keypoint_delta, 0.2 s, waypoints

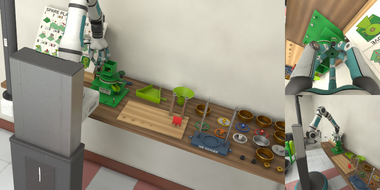R -121 948 1796, 12 99 -5, 62 -4 78, 30, tips 0 -23 146, 22 -7 146, 14 19 146, -13 19 146, -22 -7 146. Base. Camera 1119, 7 53 84, 99 -13 0

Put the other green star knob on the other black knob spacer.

R500504500508500512490501489t500511494i486505493m491488493r509488493l516503492 B500500500
